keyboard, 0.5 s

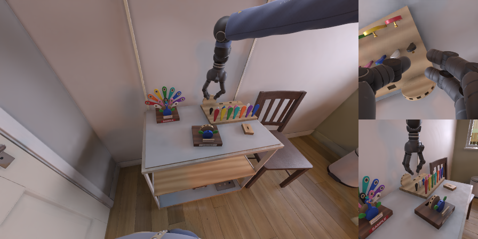R 209 394 677, -2 100 3, -96 -2 29, 22, tips 0 -23 176, 15 22 178, -15 22 178. Base. Camera 1336, 0 66 75, 100 0 0

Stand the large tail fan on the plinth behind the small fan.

> d20 f4 w78 i2 e42 j3
